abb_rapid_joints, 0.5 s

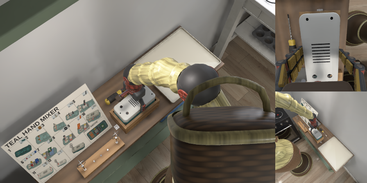R joints -22 6 39 101 0 33 90, 475 182 135, 0 0 -100, -92 -38 -1, 91. Torso joints 312. Base. Camera -38 339 1439, 39 -13 -91, -33 -94 -1
MoveAbsJ [-22.1,5.6,39.1,101.4,0.3,33.3,89.5], vmax, fine, tool0;
g_MoveTo 91.5;
Set_torso [311.5];
Set_base [0.0,0.0,0.0];

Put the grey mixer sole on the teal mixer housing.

MoveAbsJ [-21.9,6.2,39.3,101.0,1.0,32.8,88.7], vmax, fine, tool0;
g_MoveTo 85.7;
Set_base [-0.1,-0.1,0.0];
